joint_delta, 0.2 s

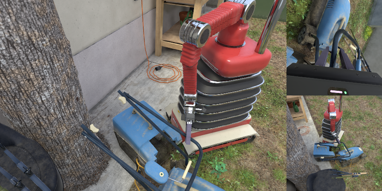R joints -28 86 108 -33 -56 -100, 397 335 413, 27 65 -71, 29 65 70, 42. Camera 805 917 1348, -19 -74 -65, -96 26 -2

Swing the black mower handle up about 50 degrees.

R498502497502501501498
